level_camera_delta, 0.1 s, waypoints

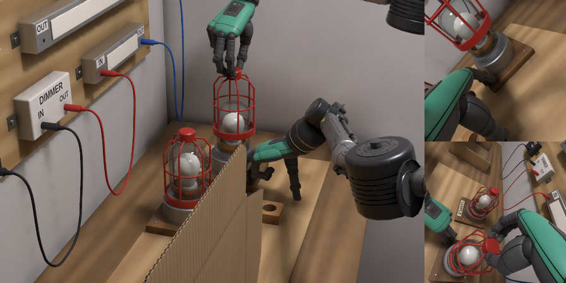R 43 478 1300, -1 100 -1, -59 -1 -81, 23, tips 14 28 124, 25 66 125, 6 66 125, -10 43 56, -22 42 51. L 119 700 1201, -5 100 3, 83 6 -55, 96, tips 15 12 123, 23 -106 124, 6 -107 124, -10 -41 67, -21 -39 60. Base. Camera 736, 0 45 90, 100 1 0

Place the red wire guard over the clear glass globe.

R499526500500493500485t502525491i497486495m499487495r500500500l501500501 L499507500499500498500t500500500i499500500m500501502r500501500l501500500 B500500500
